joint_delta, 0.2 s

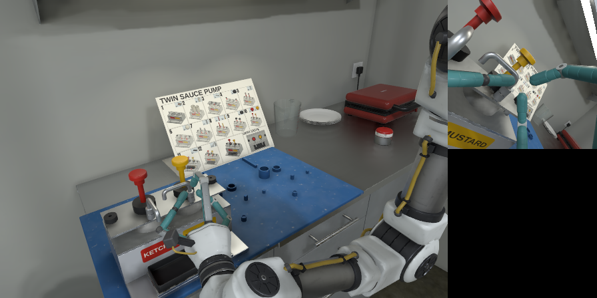R joints 1 4 -26 112 77 96 -44, 465 -335 193, 26 -94 22, -92 -18 34, 23, tips 0 -18 168, 16 9 168, -15 8 167. Torso joints 497. Base. Camera 381 203 525, 1 -90 -43, -100 2 -6

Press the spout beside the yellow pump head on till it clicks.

R426598466566505431486501t500500500i499500500m500500500 B500500500
